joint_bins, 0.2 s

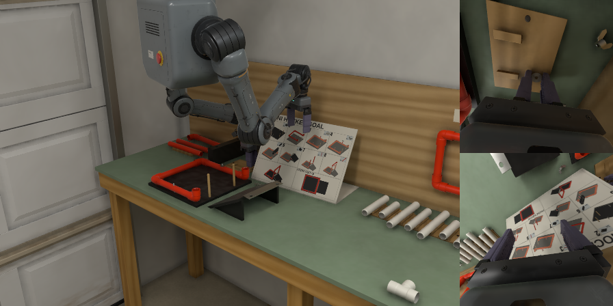R joints 18 -7 -30 96 8 -115 24, 463 -18 280, 0 0 -100, 0 100 0, 94. L joints 6 14 -1 69 -46 -69 -28, 426 303 20, 0 0 -100, 95 31 0, 21. Torso joints 714. Base. Camera -586 -1528 873, 41 84 -36, 89 -45 -4

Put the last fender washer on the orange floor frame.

128 128 128 128 128 128 128 255 127 126 134 134 121 122 130 51 128 128 128 128
